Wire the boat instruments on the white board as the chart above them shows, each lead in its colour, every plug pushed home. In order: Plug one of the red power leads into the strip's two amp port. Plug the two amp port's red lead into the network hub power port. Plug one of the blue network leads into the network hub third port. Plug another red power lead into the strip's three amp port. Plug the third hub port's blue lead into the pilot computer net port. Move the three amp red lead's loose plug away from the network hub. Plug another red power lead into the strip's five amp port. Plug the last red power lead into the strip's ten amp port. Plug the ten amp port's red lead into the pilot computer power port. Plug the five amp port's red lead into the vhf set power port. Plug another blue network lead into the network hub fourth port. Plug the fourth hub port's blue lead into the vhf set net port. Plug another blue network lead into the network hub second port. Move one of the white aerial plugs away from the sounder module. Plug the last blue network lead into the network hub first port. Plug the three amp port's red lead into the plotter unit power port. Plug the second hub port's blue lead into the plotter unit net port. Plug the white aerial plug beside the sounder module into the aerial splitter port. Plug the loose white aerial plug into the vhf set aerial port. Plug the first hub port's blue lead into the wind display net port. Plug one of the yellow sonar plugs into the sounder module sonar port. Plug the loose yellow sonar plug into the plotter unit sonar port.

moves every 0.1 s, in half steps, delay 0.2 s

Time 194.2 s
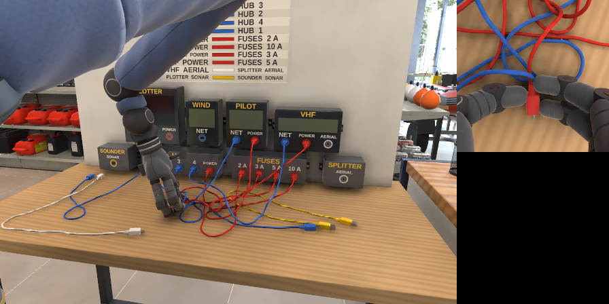C517 R464603457534594499505497400008t500483658i515509661m485517660e512456421

R482494500500502502500t500514492i500487492m500487494
R468492501500506504500t500516491i500485491m500486493
R460486500501518508500e500502502
R458482500503532514500e517504490
R456476500506540520500e536506479
R460472500506542522500t500517490i500484490m500485492
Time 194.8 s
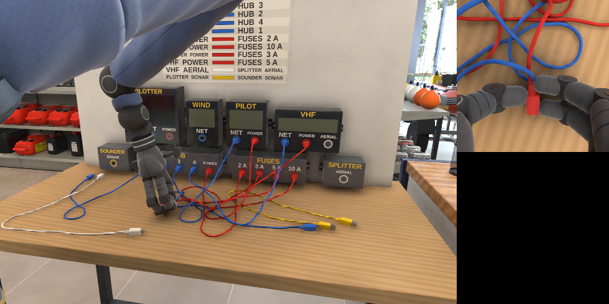C517 R458601457530595497496498400007t500483658i515509661m485517660e511456422

R464472499506536518500t500519488i500482489m500483491
R470476499505526512500t500521486i500480487m500481490
R478484500503514508500
Rt500518489i500483490m500484492
Rt500516491i500485491m500486493
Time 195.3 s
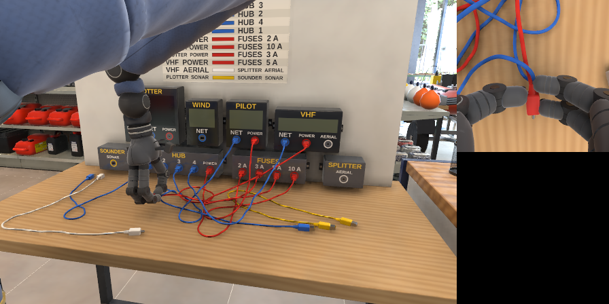C517 R449596457514599495465501406007t500483657i515509661m485517660e519457417

hold
hold
R498510498505492508500
R498522498508484517500
R502528498508480523500t500517490i500484490m500485492
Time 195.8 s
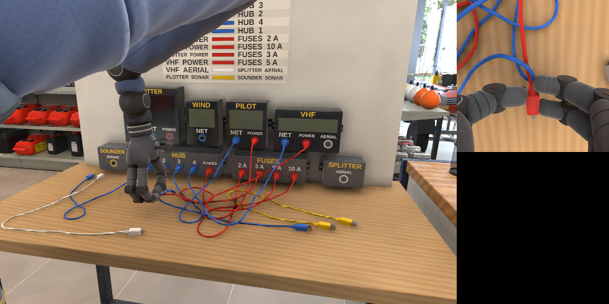C517 R448596457512599496465500406007t500483658i515509661m485517660e520457416

R502526500508478527500
R500524500506480524500
R500516500505486516500e539526468
R496508500
Rt500516491i500485491m500485493
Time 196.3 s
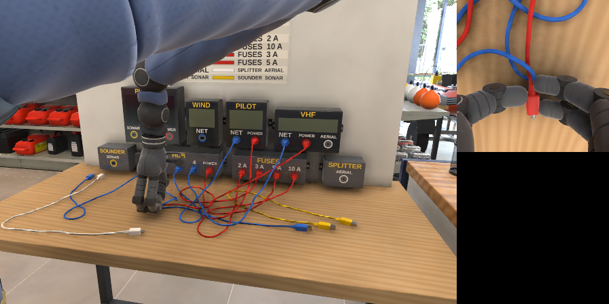C517 R448603458493600502482501402007t500483658i515509661m485517660e535467406

hold
hold
hold
Rm500486493
Rt500511494i500492494m500490495
